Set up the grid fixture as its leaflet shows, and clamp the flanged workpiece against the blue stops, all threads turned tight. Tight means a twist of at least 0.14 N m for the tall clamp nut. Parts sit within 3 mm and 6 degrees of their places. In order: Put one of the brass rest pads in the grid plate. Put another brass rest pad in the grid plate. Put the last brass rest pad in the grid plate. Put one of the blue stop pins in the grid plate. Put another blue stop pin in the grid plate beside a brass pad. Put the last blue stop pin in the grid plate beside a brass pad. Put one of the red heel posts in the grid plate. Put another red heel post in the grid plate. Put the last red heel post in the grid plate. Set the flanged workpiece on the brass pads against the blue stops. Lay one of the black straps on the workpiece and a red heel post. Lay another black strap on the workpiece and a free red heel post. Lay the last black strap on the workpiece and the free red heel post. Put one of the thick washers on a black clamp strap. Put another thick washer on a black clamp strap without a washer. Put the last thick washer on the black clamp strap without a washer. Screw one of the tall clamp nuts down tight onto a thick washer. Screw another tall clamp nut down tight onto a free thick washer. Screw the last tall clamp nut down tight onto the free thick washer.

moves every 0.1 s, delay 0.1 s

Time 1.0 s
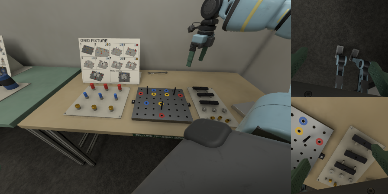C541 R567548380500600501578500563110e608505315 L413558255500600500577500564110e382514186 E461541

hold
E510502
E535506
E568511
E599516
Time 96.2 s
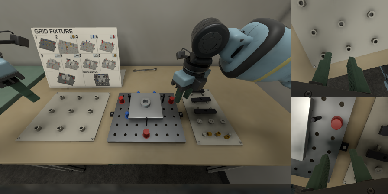C548 R539571317499600500584500554036e609534287 L408557306500600500587500450029e361528251 E500548

R552500496500455499500e535503470
R550502497500456500500e532504469
R546506498500457500500e528506470
R535511498500465500500
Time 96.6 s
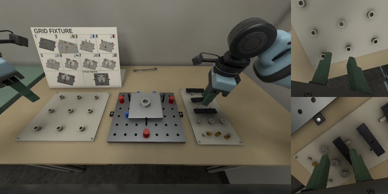C548 R562571315500600500533500595036e625536274 L408557306500600500587500450029e361528251 E500548

R519518498500478499500
R507516500500489499500
R502508500
R501502500
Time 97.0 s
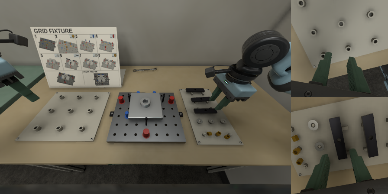C548 R572577314500600500496500600036e630539267 L408557306500600500587500450029e361528251 E500548

hold
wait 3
R500500501
hold
hold
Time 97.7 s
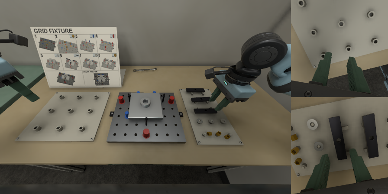C548 R572577314500600500496500600036e630539267 L408557306500600500587500450029e361528251 E500548

hold
R494510500500502500497
R489519500500503500500
R488522500
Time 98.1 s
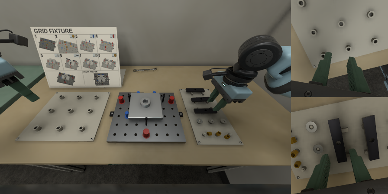C548 R571580314500600500498500600033e630540267 L408557306500600500587500450029e361528251 E500548

R490520500500502500500
R494518500
R498514500
R500508500
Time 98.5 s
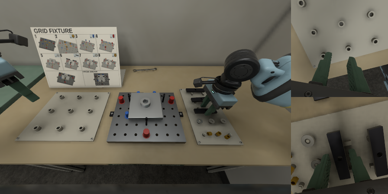C548 R567589314501600500500500600033e628543269 L408557306500600500587500450029e361528251 E500548

hold
hold
R500499500500500501478
hold
hold
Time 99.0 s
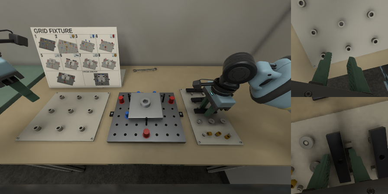C548 R567590314500600500500500600028e629544269 L408557306500600500587500450029e361528251 E500548

hold
R500499500
R500492500
R500482500
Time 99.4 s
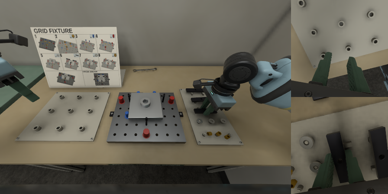C548 R567589314500600500500500600022e629544269 L408557306500600500587500450029e361528251 E500548

R500472500e499486502
R499466501500500499500
R492463502
R483465503
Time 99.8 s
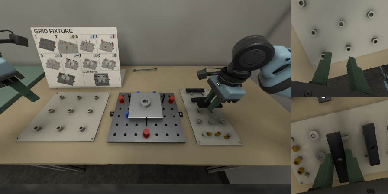C548 R567577315500600500500500600022e628540270 L408557306500600500587500450029e361528251 E500548

R467477505e477486524
R453490507e469483529
R447498508e464484530
R447499508500501500500e461491529
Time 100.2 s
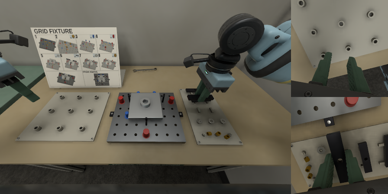C548 R551569317501600500500500600022e618533280 L408557306500600500587500450029e361528251 E500548

R447500508e459496527
R447499508e455495525
R446499509e453494522
R446501508
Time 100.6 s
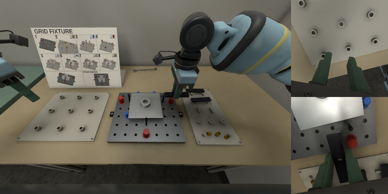C548 R528569321501600499501501600022e600530292 L408557306500600500587500450029e361528251 E500548

R446500508
R448500508
R447500509
R447500509e448496505
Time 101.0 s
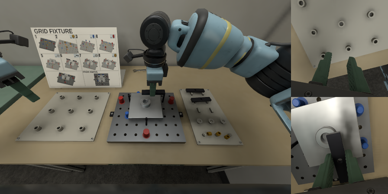C548 R505569325501600499501501600022e579529299 L408557306500600500587500450029e361528251 E500548

R448500508e449495501
R453501507e452496498
R466506506
R480510504501501501500
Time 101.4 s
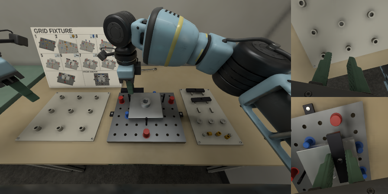C548 R484570328501600499501501600022e556527300 L409557306500600500587500450029e361528251 E500548

R493508502
R499502501
hold
hold
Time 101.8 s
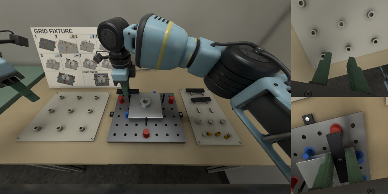C548 R480573329500600500502500600022e551529299 L408557306500600500587500450029e361528251 E500548

R500503500
R501506499
R501507499
R501507500
R500510500
